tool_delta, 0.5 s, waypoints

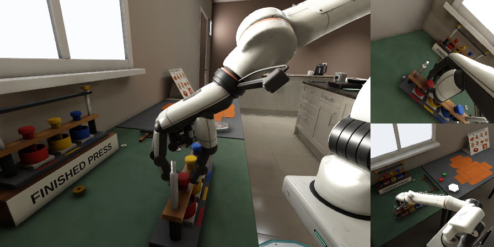R -5 224 321, -2 100 -2, -100 -2 8, 20, tips 22 43 176, 34 86 178, 8 84 177, -15 61 79, -31 59 72. Base. Camera 337, 0 33 95, 100 0 0

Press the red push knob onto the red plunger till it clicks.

R499499499501499500502t500499500i500501500m500501500r500500500l501500500 B500500500
